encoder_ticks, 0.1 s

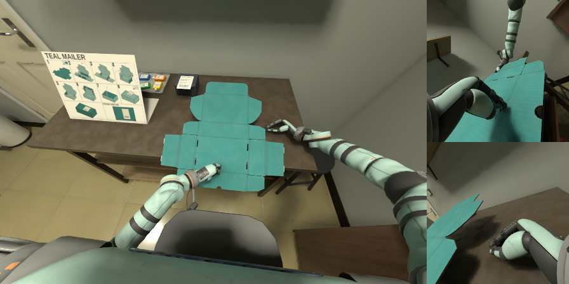R joints 48 52 -66 60 -12 43 128, 575 -207 20, -8 93 -36, 100 8 -1, 0, tips 12 35 104, 18 42 105, 4 41 105. L joints -7 17 -32 123 41 -41 -14, 341 16 0, 35 -40 -85, -56 63 -53, 0, tips 9 -40 101, 17 -37 104, 4 -44 106. Torso joints 245. Base. Head 6 50. Camera 130 7 558, 54 7 -84, 10 -99 -1
2598,2635,1298,2734,1907,2532,3502,0,12,35,104,18,42,105,4,41,105,1967,2246,1687,3442,2514,1587,1890,0,9,-40,101,17,-37,104,4,-44,106,245,0,0,2048,2115,2618

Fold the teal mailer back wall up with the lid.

2599,2635,1298,2733,1907,2532,3502,0,13,39,103,18,40,105,4,39,104,1968,2246,1687,3440,2515,1587,1890,0,12,-37,102,20,-40,105,3,-41,106,245,0,0,2048,2115,2618
